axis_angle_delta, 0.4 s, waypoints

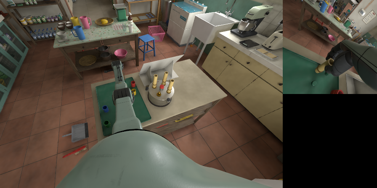R 902 93 914, 7 1 -100, 100 6 7, 21, tips 19 34 148, 31 73 150, 8 77 149, -13 49 71. Base. Head -9 54. Camera 103 -12 1653, 58 -10 -81, -16 -99 0

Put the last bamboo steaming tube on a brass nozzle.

position: -1.0 -1.2 5.4; rotation: 0.01 -0.10 -0.99 1.5; gripper: 0.6; thumb: 0.3 2.8 -1.0; index: -0.3 -1.4 -0.5; middle: -0.1 -1.3 -0.5; ring: 0.0 0.1 -0.3
base: 0.0 0.0 0.0
head: 0.1 0.0
